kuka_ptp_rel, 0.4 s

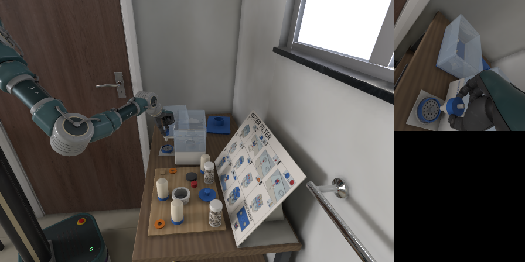R joints 25 45 -35 94 47 -52 -18, 573 -223 115, 15 -18 -97, 75 66 0, 15, tips 14 25 124, 16 68 125, 6 43 66, -10 40 59, -21 39 54. Torso joints 794. Base. Camera 138 -1043 628, 53 70 -49, 80 -60 0

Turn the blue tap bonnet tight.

PTP_REL {A1 -2.77, A2 -7.03, A3 3.52, A4 3.26, A5 -23.00, A6 -11.36, A7 26.74}
GRIP(0.6)
SET_thumb({thumb_x -0.2, thumb_y -2.5, thumb_z 0.5})
SET_index({index_x 0.0, index_y 1.4, index_z 0.8})
SET_middle({middle_x 0.0, middle_y 0.5, middle_z -1.6})
SET_ring({ring_x 0.1, ring_y 1.6, ring_z -2.2})
SET_little({little_x -0.6, little_y 1.4, little_z -2.0})
